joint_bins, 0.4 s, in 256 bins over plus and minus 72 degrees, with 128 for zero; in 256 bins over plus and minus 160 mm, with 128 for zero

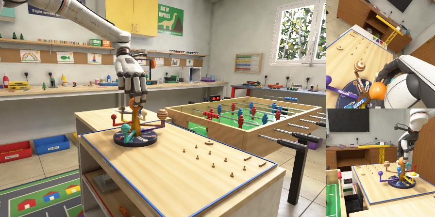R joints -18 35 75 -67 108 87, 660 55 954, 1 1 -100, -14 -99 -1, 47, tips 23 33 176, 34 101 178, 8 101 178, -15 61 79, -31 59 72. Torso joints 452. Base. Camera 292 -677 1101, 56 80 -21, 82 -57 2

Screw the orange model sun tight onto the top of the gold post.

131 142 106 121 161 131 59 127 127 128 128 128 128 128 128 128 128 128 128 128 128 128 128 128 128 128
